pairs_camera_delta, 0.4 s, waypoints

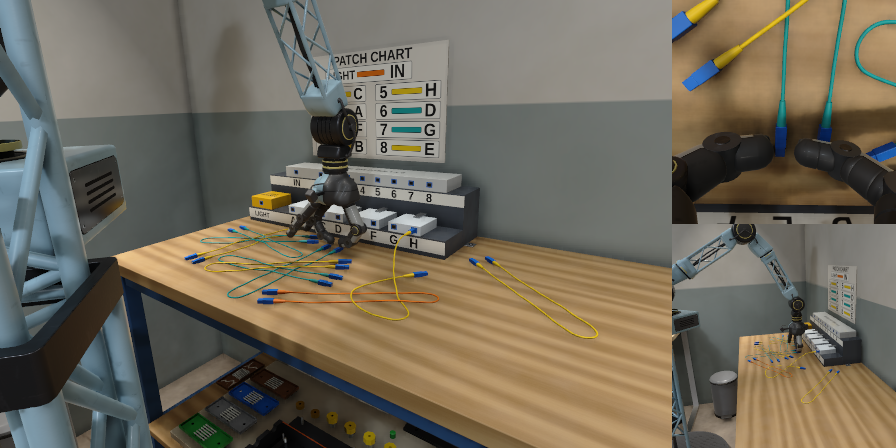R 1 48 1009, 2 96 29, -78 -17 60, 15, tips 0 -20 158, 30 124 157, 0 18 160, -30 125 157. Base. Camera 347, -4 -96 -28

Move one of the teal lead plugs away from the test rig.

position x=+0 y=+11 z=+3 rotation rx=+0.2 ry=+0.0 rz=+0.0 grip=-14 thumb thumb_x=+0 thumb_y=+7 thumb_z=+0 index index_x=+0 index_y=+0 index_z=+0 middle middle_x=+0 middle_y=-8 middle_z=+0 ring ring_x=+0 ring_y=-1 ring_z=+0 | base forward=+0 left=+0 turn_left=+0.0
